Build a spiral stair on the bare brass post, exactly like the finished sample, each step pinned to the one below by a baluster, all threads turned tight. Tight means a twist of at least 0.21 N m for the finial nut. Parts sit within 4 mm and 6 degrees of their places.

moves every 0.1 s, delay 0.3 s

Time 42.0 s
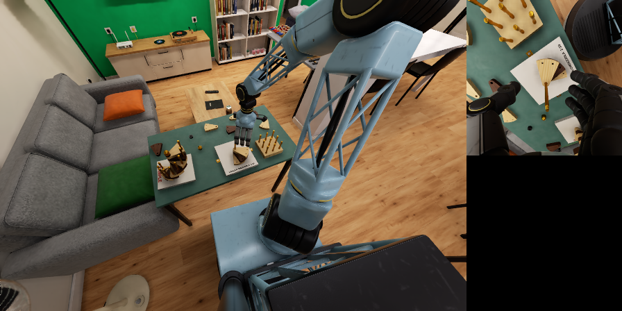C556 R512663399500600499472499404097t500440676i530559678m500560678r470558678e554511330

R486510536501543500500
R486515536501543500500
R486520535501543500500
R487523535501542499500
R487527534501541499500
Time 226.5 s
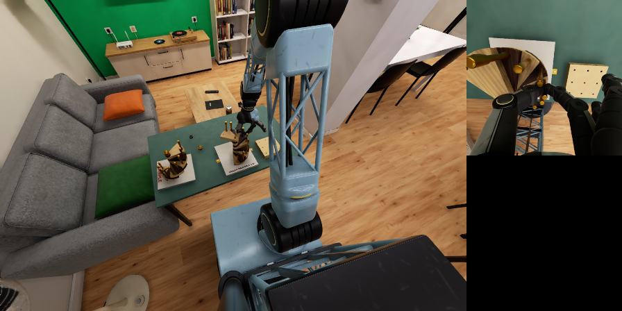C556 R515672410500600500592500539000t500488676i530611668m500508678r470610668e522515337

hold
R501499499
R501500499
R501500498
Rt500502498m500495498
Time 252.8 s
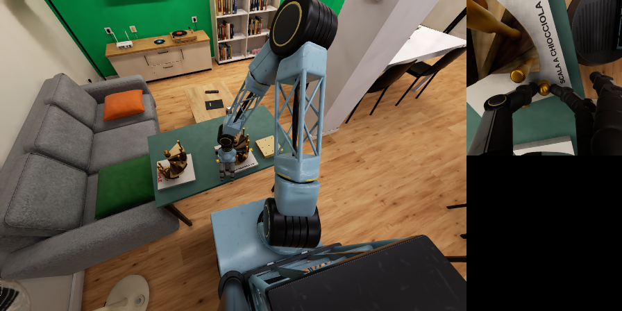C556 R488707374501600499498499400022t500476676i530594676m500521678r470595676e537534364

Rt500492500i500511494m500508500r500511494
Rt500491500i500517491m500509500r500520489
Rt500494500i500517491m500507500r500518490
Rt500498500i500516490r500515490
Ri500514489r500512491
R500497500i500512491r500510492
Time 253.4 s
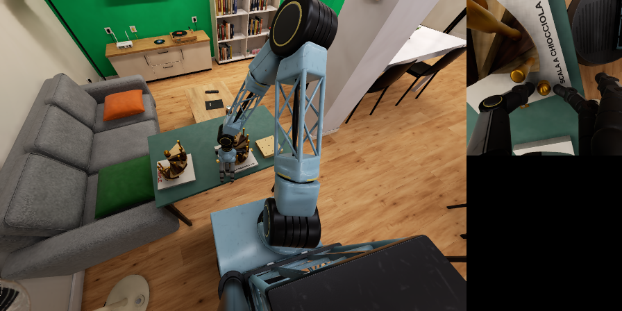C556 R488707374501600499498499400038t500468676i530606671m500529677r470607669e537534364

R500487500m500500501
R500474500i500504497r500504497
R500461501500501500500i500501499
R500452502500503500500
R500443506500506500500
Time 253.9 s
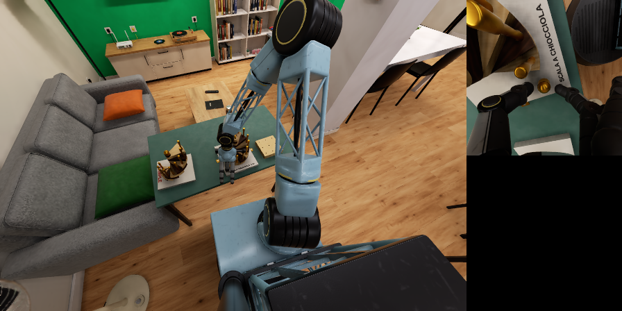C556 R488704374501600499498499400041t500467676i530624658m500531678r470623658e539533363

R500438511500511500500
R500439518499519500500
R500444526499527500500e511481466
R500455533499534500500e503488478
R499466538500539500500e495494490
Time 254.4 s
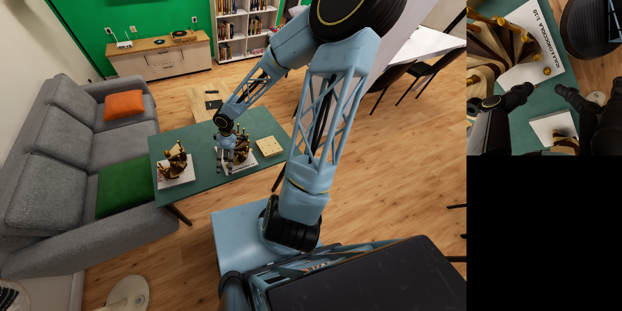C556 R488676378501600500486501401040t500467676i530624657m500531678r470625657e550519344

R499479541500543500500
R500488541500542500500
R500496533500534500500
R500500523500524500500
R500501511501512500500
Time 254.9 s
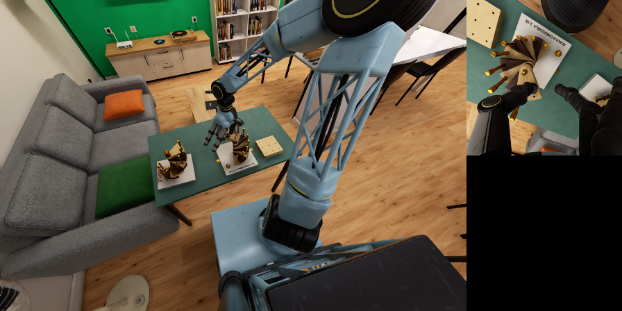C556 R488658395501600499428500431040t500467676i530624657m500531678r470625657e551513334

hold
R500500500
R500500500
R500503500500500500500
R500512500
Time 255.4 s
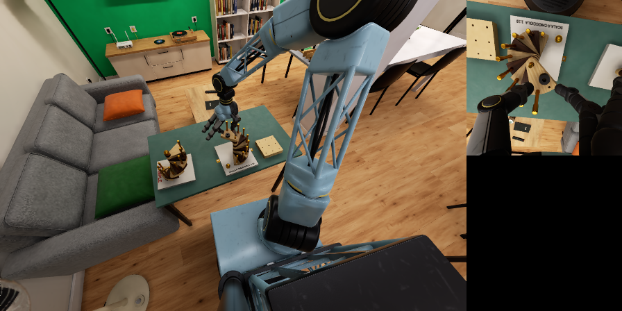C556 R488657403500600499411500455040t500467676i530624657m500531678r470625657e547515338

R499522500
R500524500
R500519499
R500510499
hold
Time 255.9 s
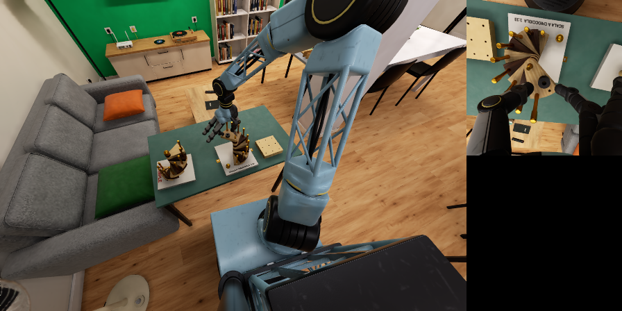C556 R488664403501600499411500455040t500467676i530624657m500531678r470625657e547517341

R500501500
hold
Rt500501501m500497500
Rt500504501m500494500
hold
Rt500505500m500494500
Rt500506500m500494500
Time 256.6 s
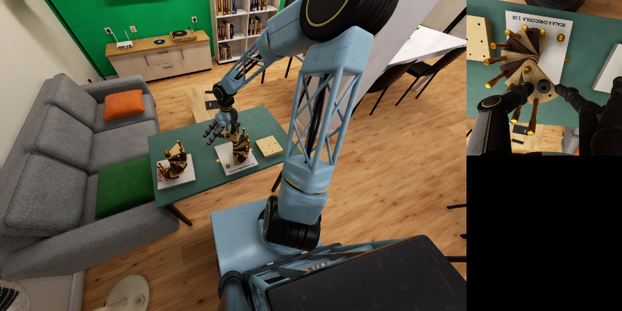C556 R488667403501600500411501455040t500468675i530624657m500531678r470625657e546518344

Rt500506500m500499500
hold
Rt500505500m500501499
Rt500502499m500495498
Rt500505498i500496503m500489497r500498502
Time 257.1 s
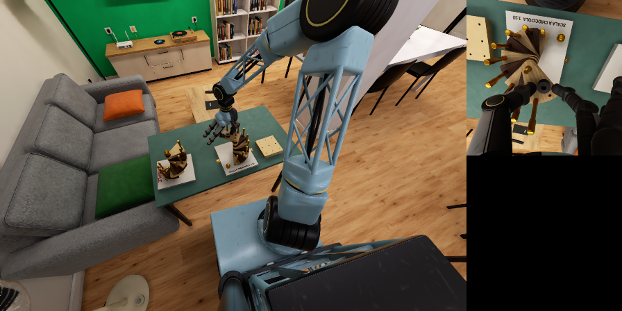C556 R488667404501600500411501455028t500473676i530624657m500525679r470625657e546518344

Ri500493506r500495504
Ri500493506r500494505
Rt500505499i500493506m500493498r500494505
Rt500506498i500492506m500492497r500492506
Ri500493505m500490497r500492506
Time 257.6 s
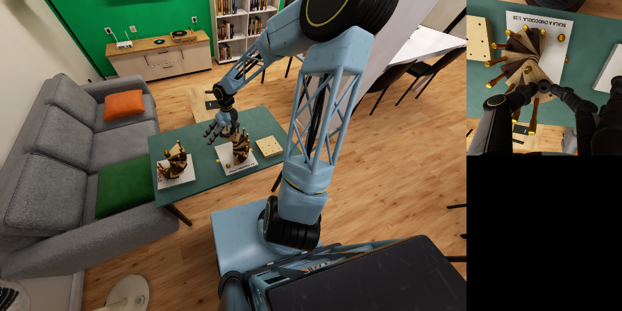C556 R488667404501600500411501455022t500476675i530621660m500521677r470623659e546518344

R500500499t500507498i500493504m500489497r500492506
R500494499t500508497i500493504m500488496r500492505
R501487499500499501500t500509498i500492505m500487496r500493504
R504480499500495500500t500509497i500492505r500494503
R509478497500490500500i500492505r500493504
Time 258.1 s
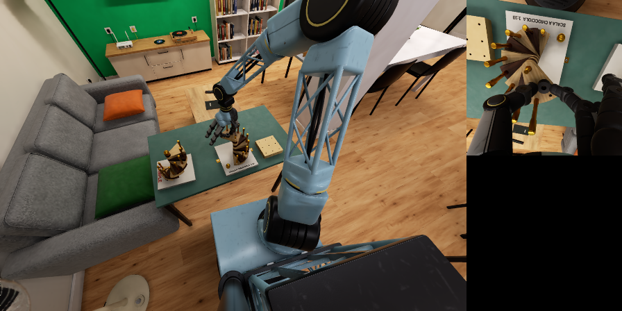C556 R488667403501600500411501455021t500476675i530611668m500520677r470612667e546518344

R518483493500481500500i500494503r500492504
R525490490500474500500
R523498491500475500500
R515504494499482500500i500497501m500487495r500496502
R507504497499491499500
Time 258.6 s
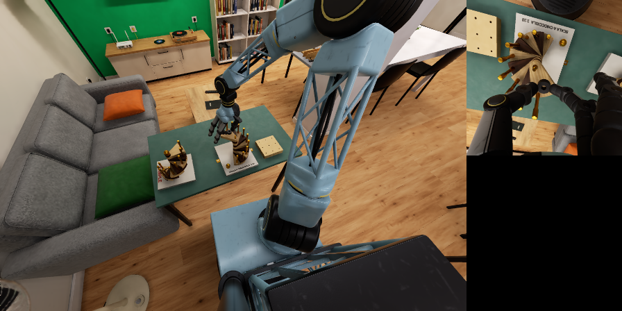C556 R492659402500600500419500442021t500476675i530600674m500520677r470601673e550514337

R503502499
hold
hold
R500504500501501501500
R500507500
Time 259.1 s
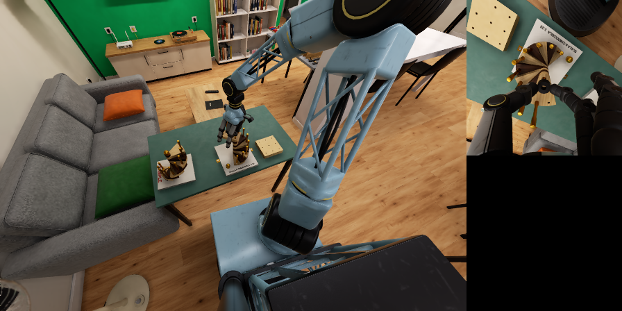C556 R499659399501600500437500422020t500476675i530596676m500520677r470595676e556514334

R501509500
R501510500501500500500
R500510500
R499509500
R500509500
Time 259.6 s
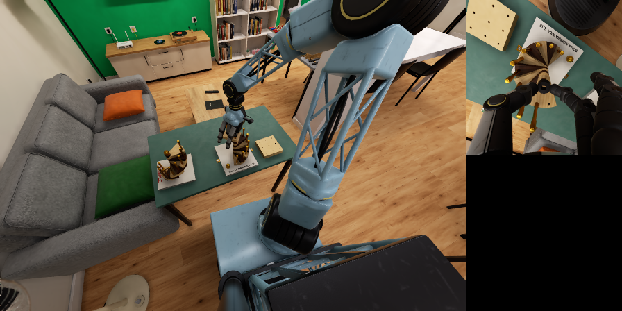C556 R499661399500600500437500423020t500476675i530595676m500520677r470595676e556514335

R500509500
R500505500
R500502500
hold
hold
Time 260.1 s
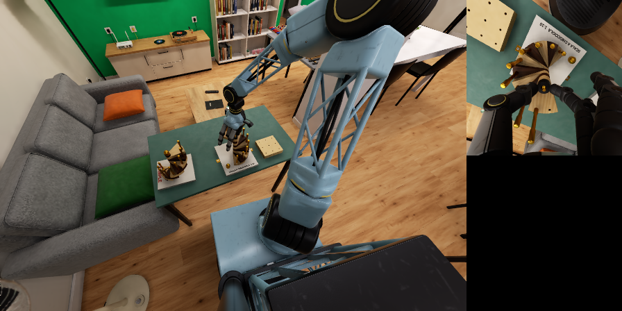C556 R499666399500600501437501423020t500476675i530595676m500520677r470595676e555516339

Rt500507498i500499500m500490497
Rt500502499i500499500m500497499
Rt500499500i500501500m500501500
Ri500501500
Rt500499500m500501500
Rt500499500
Rt500497500m500503500
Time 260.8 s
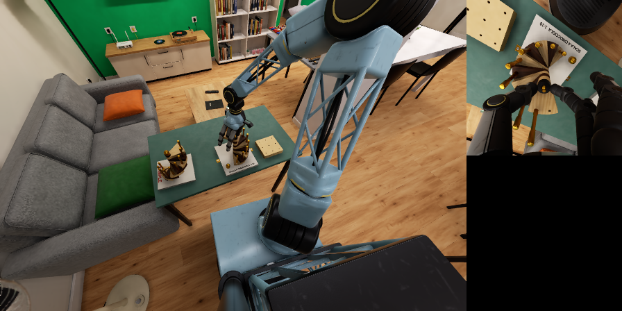C556 R499667399500600501437501423024t500475676i530596676m500522678r470595676e555516339

Rt500492500i500509495m500508500r500510495
Ri500517491m500508500r500517491
Rt500495500i500520488r500519489
Ri500518488r500516489
Ri500512490r500512491
R500498500i500509493r500511491
R500490500i500506495
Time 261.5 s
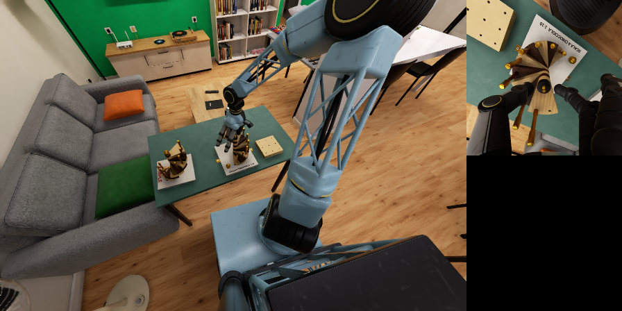C556 R499667399500600501437501423039t500468676i530613667m500530678r470611668e555516339

R500481499500499500500
R498475494500495500500
R494476487499490500500
R489486475499482500500e504492483
R484501464499474500500
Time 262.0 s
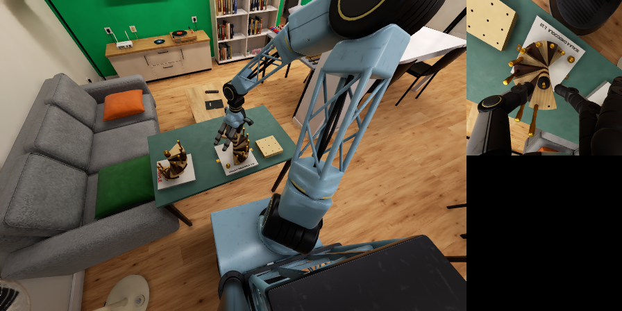C556 R499662399500600501438501422040t500467676i530624658m500530678r470624658e555515336

R483520460499471500500
R484536462499472500500
R487549470499478500500
R490556478500484500500i500502498
R493559486500489500500
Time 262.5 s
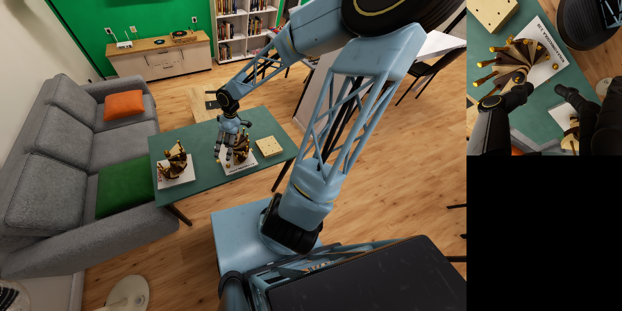C556 R492662383500600500473500404040t500467676i530623658m500530678r470624657e556511330

R496558491500494500500
R499547495
R500533498500499500500
R501517500
hold
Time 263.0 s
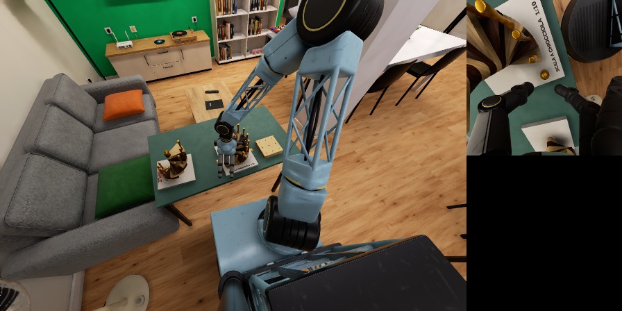C556 R488691374501600500496500400040t500467676i530623659m500530678r470624657e547523350

hold
hold
R500511500
R499522500
R499525500e484514516
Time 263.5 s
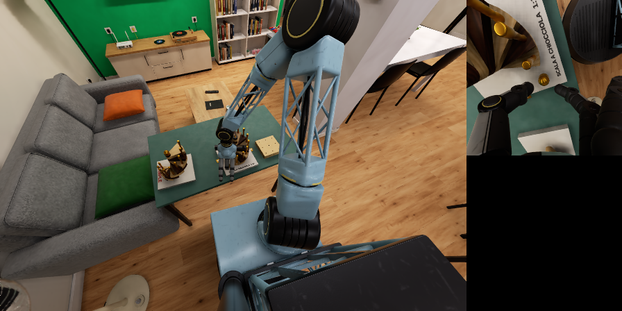C556 R489697374501600500496500400040t500467676i530623659m500530678r470624657e542528357

R500519500501501500500e487511512
R500510499e492506506
R500504500e496502501
R500500500e499500499
Re500499500
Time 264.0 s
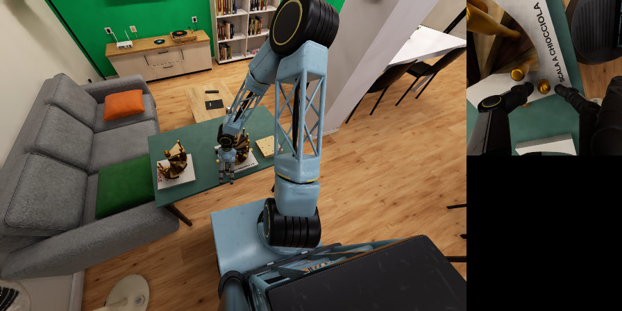C556 R488707374500600500495500400040t500467676i530623659m500530678r470624657e537533363

hold
hold
Rt500501500i500502498m500499500
Rt500505500m500496500
hold
Rm500496500
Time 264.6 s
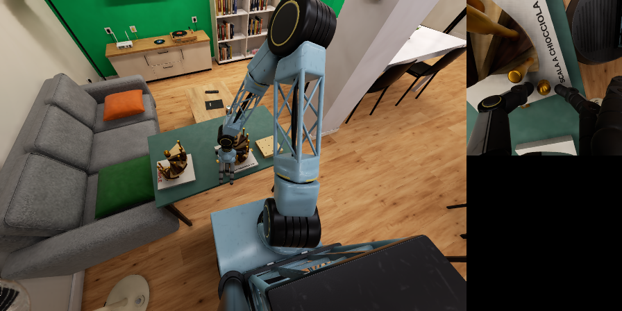C556 R488707374500600500495500400040t500467676i530623659m500530678r470624657e536533363

Rt500505500m500496500
Rt500504500m500496500
Rt500504500m500496500
Rt500504500m500496500
Rt500504500m500496500
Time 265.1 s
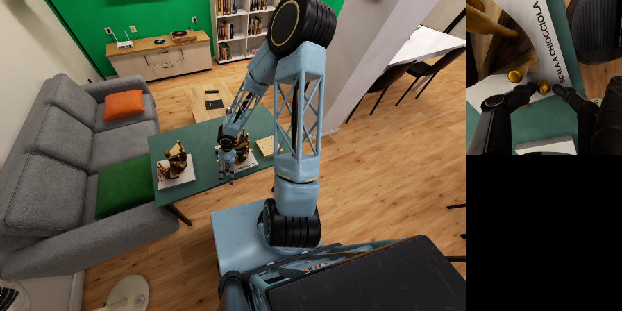C556 R488707374500600500495500400029t500473676i530622660m500525678r470624657e536533363

Rt500500501m500500501
Rt500508497i500501499m500487495r500497502
Rt500518493i500497502m500473488r500493506
Rt500525488i500494505m500463480r500493506
Rt500524489i500492506m500465482r500492506
Rt500524489i500494504m500464482r500492506
Ri500495503r500492506
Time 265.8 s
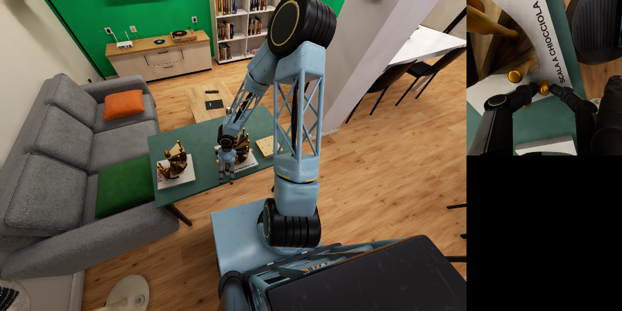C556 R488707374500600500495500400020t500477675i530618663m500521677r470620661e536533363

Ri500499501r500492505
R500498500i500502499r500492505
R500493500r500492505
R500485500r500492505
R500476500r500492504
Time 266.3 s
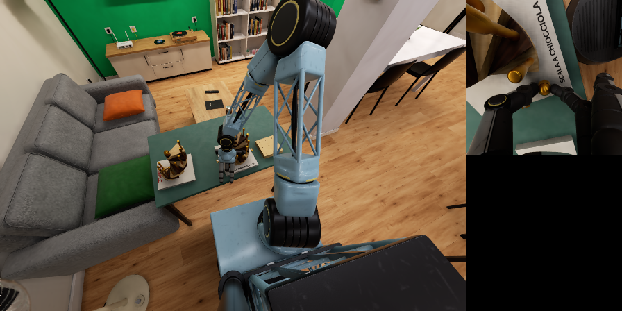C556 R488707374500600500495500400019t500478675i530605672m500521677r470608669e536533363

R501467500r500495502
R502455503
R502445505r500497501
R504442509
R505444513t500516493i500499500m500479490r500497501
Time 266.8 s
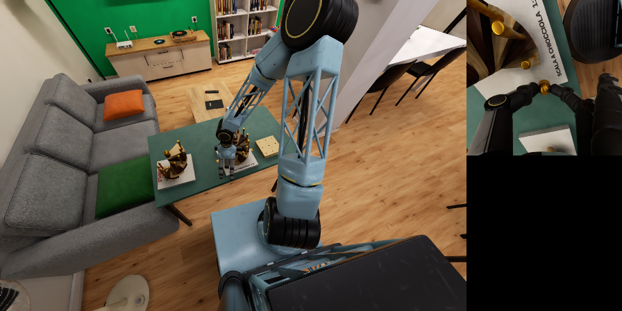C556 R489696374501600501495501400019t500478675i530608670m500520677r470598675e542528357

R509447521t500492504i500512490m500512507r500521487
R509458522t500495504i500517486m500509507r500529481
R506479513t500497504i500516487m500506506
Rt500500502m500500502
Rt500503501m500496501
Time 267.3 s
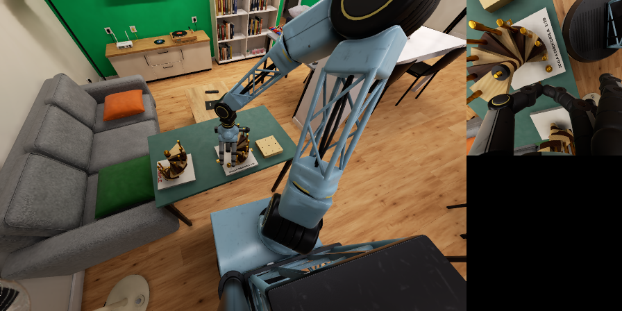C556 R491667381501600501495501400000t500486673i530612667m500507674r470604671e556515337

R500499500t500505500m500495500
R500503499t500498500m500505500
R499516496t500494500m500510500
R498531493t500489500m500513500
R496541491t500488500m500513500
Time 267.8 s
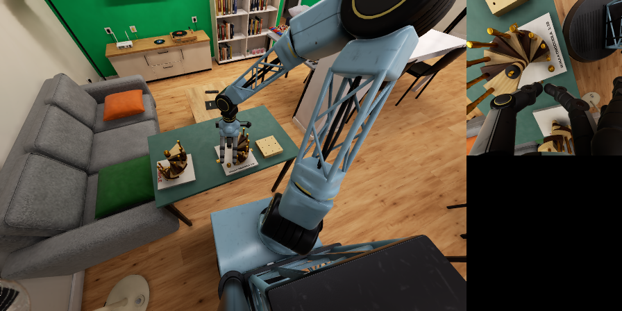C556 R492664383501600500495500400000t500486676i530624657m500509678r470624657e558514334

R495545489t500487500m500512500
R495546489500499500500t500490500m500510500
R496545489
R498539491
R498529494
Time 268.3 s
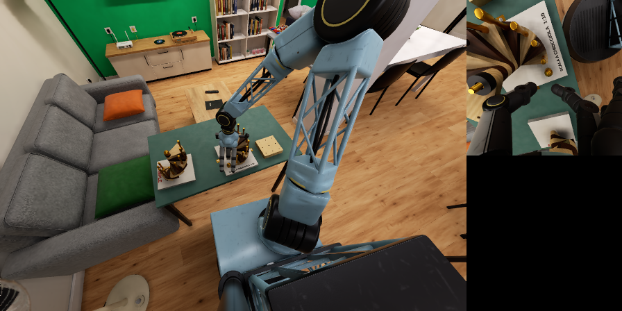C556 R491682379501600500495500400030t500472676i530625657m500526678r470624657e553520345

R499515497
hold
hold
hold
R500512500
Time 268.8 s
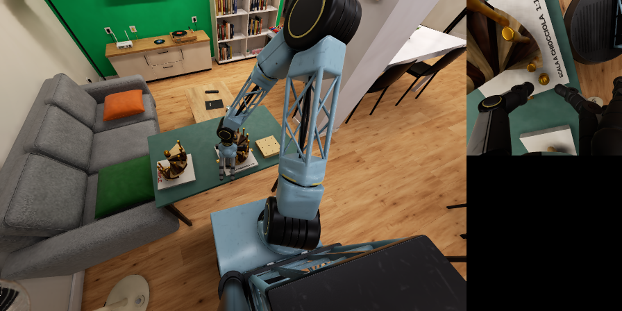C556 R489698376501600500496500400040t500468676i530625657m500530678r470624657e543528357

R501523500
R500526500
R500520500
R500511499
R500504500
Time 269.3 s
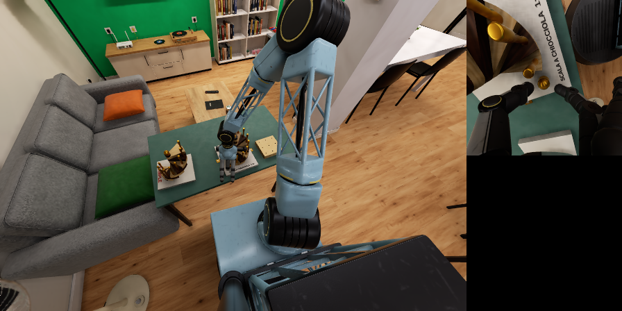C556 R490704376501600500496500400040t500468676i530625657m500530678r470624657e540530360

hold
hold
Rt500501500m500498500
Rt500505500m500495500
hold
Rm500495500
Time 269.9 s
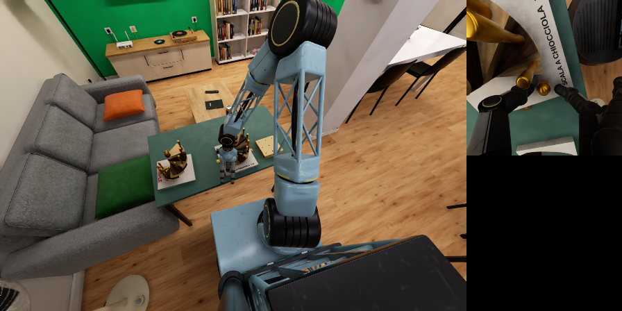C556 R490707376501600500496500400039t500468676i530625657m500530678r470624657e536533363

Rt500505500m500495500
Rt500505500m500495500
Rm500495500
Rt500504500m500495500
Rt500504499i500500501m500494498
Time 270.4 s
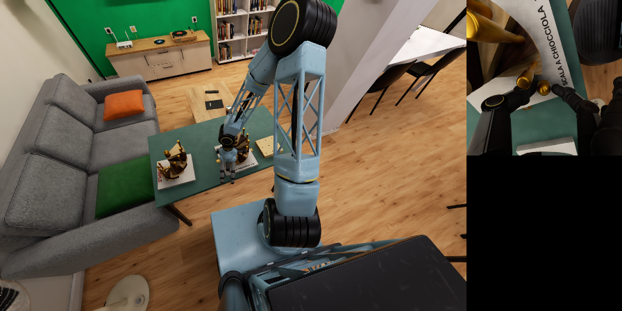C556 R490707376501600500496500400027t500473676i530625657m500524678r470624657e536533363

Rt500513495i500496503m500480492r500496504
Rt500522491i500493506m500467484r500493506
Rt500525489i500493506m500464481r500493506
Ri500492506m500464481r500492506
Ri500492506r500492506
Rt500524490i500492506r500492506
Ri500492505r500492505
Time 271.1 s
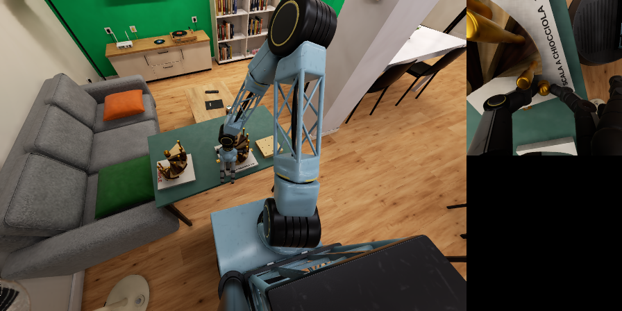C556 R490708376501600500496500400019t500477675i530619661m500520677r470619662e536533363

Ri500492505r500492505
R500499500i500492505r500492505
R500493500i500492505r500492505
R500485500i500492504r500492504
R501474500
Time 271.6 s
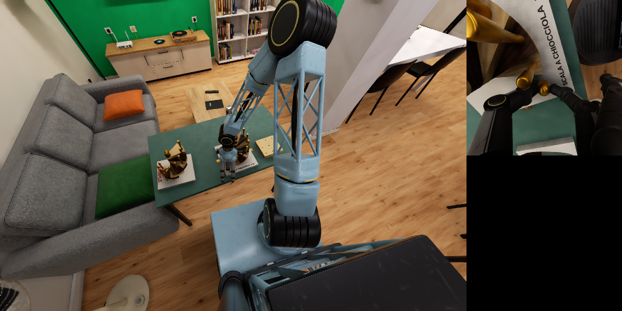C556 R490708376501600500496500400019t500477675i530608669m500520677r470607670e536533363

R500465500i500495502
R501453503i500496502r500496501
R502445504e534475463
R504441507
R505442511
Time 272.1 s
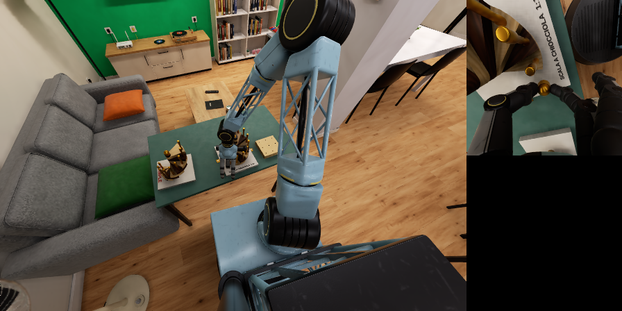C556 R490698376501600500496500400019t500477675i530597675m500520677r470597675e542528357

R507444519
R510449526
R514462533
R516478538
R515494536
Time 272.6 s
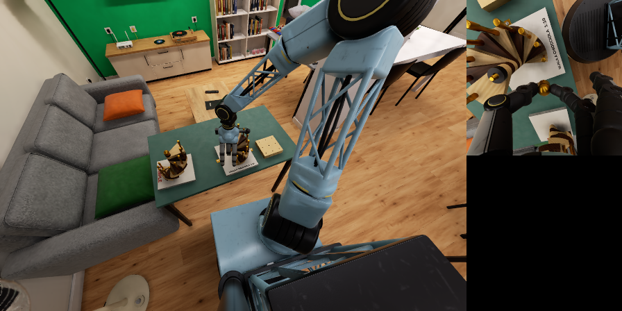C556 R492668381501600501496501400019t500477675i530594677m500520677r470594676e557515336

R512503529
R507505516
hold
hold
hold
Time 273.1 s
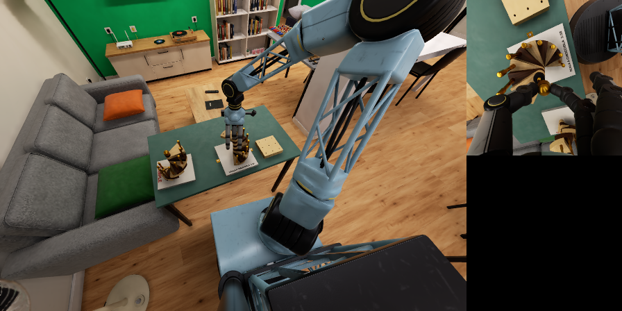C556 R498658397500600499496499400019t500477675i530594677m500520677r470594676e564517336

R501503501501500501500
R501505501
R501506501500500501500
R499506501
R499507500
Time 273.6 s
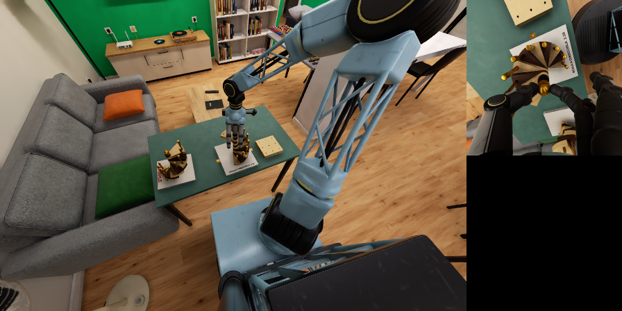C556 R499660399500600500496500400019t500477675i530594677m500520677r470594676e565517337

R500506500
R500503500
R500501500
hold
hold
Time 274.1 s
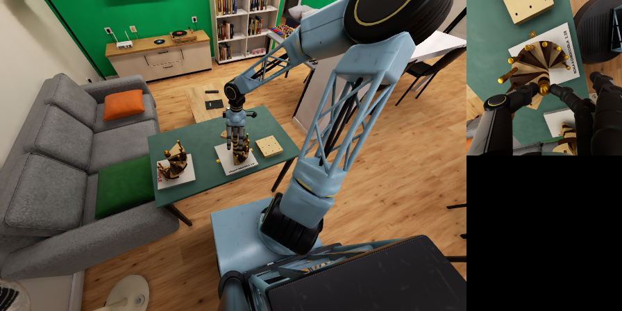C556 R499663399499600500496500400019t500477675i530594677m500520677r470594676e565519340

Ri500499500m500463481r500495501
Ri500486505r500484506
Ri500484506r500484505
Ri500484505r500484505
Ri500484504r500484504
Ri500484504r500484503
Ri500484503r500484503
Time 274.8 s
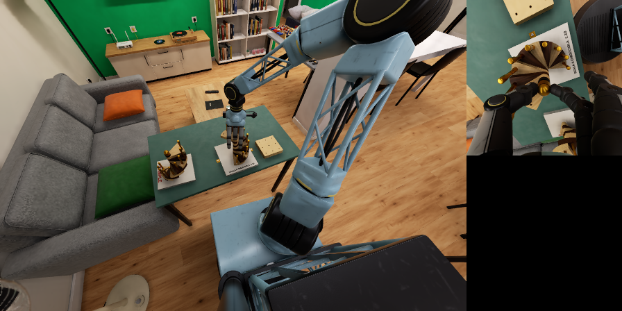C556 R499663399499600500496500400019t500477675i530582681m500520677r470580681e565519340

Ri500484502r500484502
Ri500484502r500484501
Ri500484501r500484500
hold
hold
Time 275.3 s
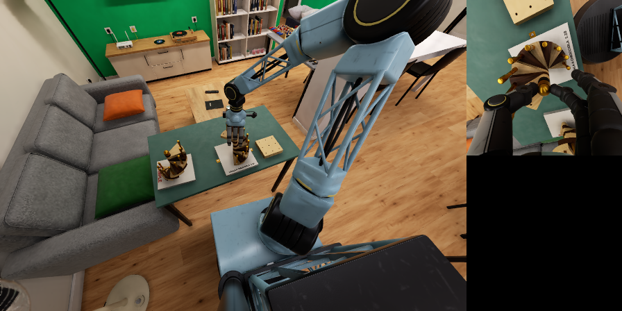C556 R499663399499600500496500400019t500477675i530559685m500520677r470558685e565519340

Ri500501498r500493499
Ri500484499r500484498
Ri500484499r500484498
Ri500484498r500484497
Ri500484497r500485497
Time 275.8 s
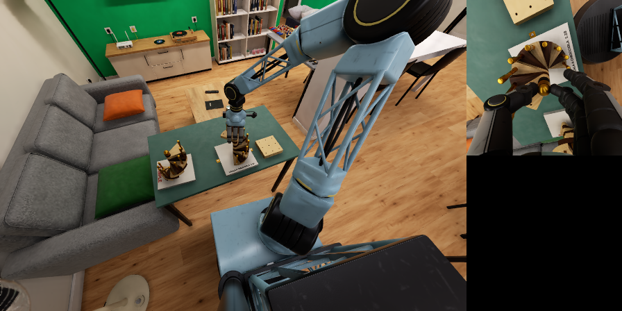C556 R499663399499600500496500400019t500477675i530547686m500520677r470542684e565519340

Ri500484497r500485496
Ri500485496r500485495
Ri500485495r500485495
hold
hold
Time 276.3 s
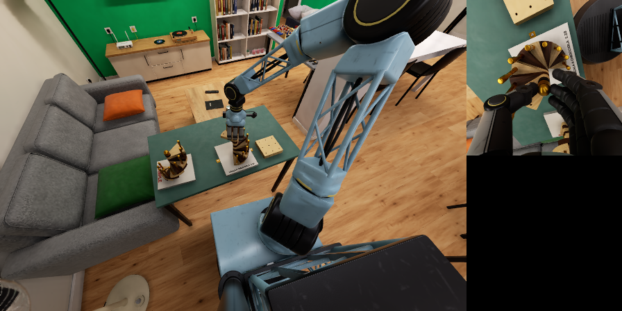C556 R499663399499600500496500400019t500477675i530521683m500520677r470518680e565519340

Ri500492496r500493495
Ri500493496r500494496
Ri500494496r500495496
Ri500496496r500496496
Ri500496496
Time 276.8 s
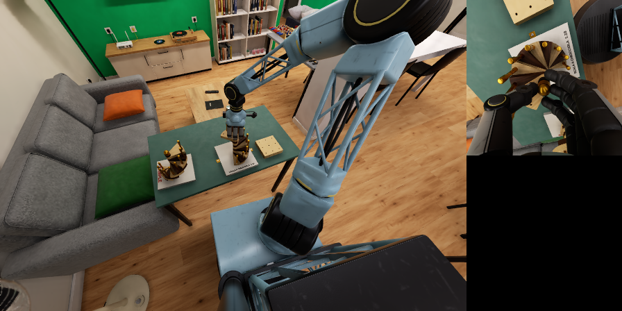C556 R499663399499600500496500400019t500477675i530507677m500520677r470504674e565519340

Ri500496496
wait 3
R500501500500511500500
R500501500500523500500
R500501500501536500500
R500501500501546500500
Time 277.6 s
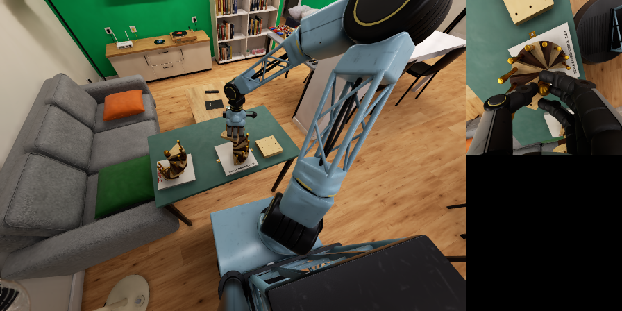C556 R499663399499600500496500400019t500477675i530499670m500520677r470498669e565519340

R500501501500550500500
R499501501500550500500
R499501501500550500500
R499501501501549500500
R500501501501549500500
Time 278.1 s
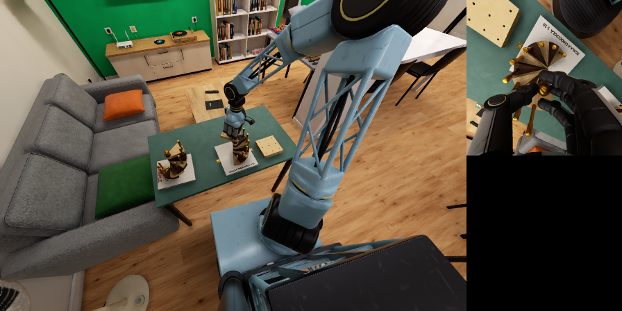C556 R499663399499600501436500423019t500477675i530499670m500520677r470498669e555514336

R500501501500549500500e483497496
R500501502500549500500
R500501502500549500500
R500501502500549499500
R500501502500549500500
